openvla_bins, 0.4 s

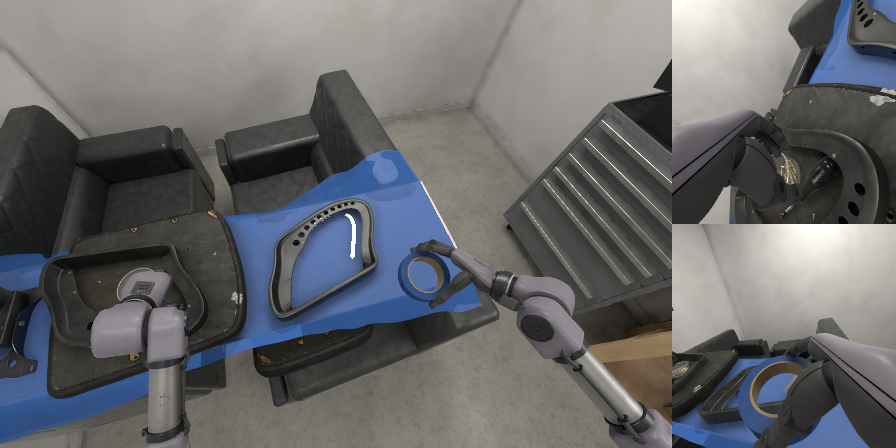R 199 117 634, -77 39 52, -20 -90 38, 96, tips 16 -15 122, 26 109 121, 5 109 122, -17 115 116, -42 110 98. L -419 179 675, -40 47 79, 5 87 -49, 46, tips 15 -16 124, 23 -78 126, 5 -78 125, -11 -40 66, -27 -37 59. Base. Head -8 59. Camera 1701, 0 -51 -86

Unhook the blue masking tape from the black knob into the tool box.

128 128 128 128 128 128 249 128 128 128 128 128 128 128 128 128 128 128 128 128 128 128 123 131 135 128 128 128 124 128 128 128 128 128 128 128 128 128 128 128 128 128 128 128 128 128 128 128 128
